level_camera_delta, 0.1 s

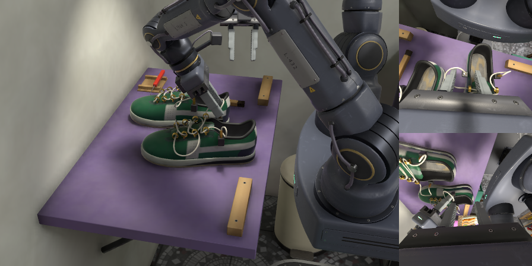R 103 440 1039, -1 89 -46, 100 0 -2, 40. L 42 532 953, 54 84 -1, -2 0 -100, 40. Base. Camera 645, 0 54 84, 100 0 0

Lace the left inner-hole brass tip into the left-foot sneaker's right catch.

R500499501 L490467495501502517500
